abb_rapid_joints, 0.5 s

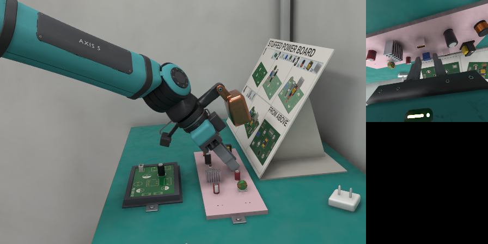R joints -15 8 109 -35 38 61, 800 114 30, 54 -23 -81, 39 92 0, 30. Camera 430 -477 344, 38 88 -29, 90 -42 -8
MoveAbsJ [-14.9,8.0,109.0,-35.4,38.3,61.4], vmax, fine, tool0;
g_MoveTo 29.9;

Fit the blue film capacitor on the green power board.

MoveAbsJ [-14.9,8.1,109.0,-35.4,38.4,61.3], vmax, fine, tool0;
g_MoveTo 10.9;
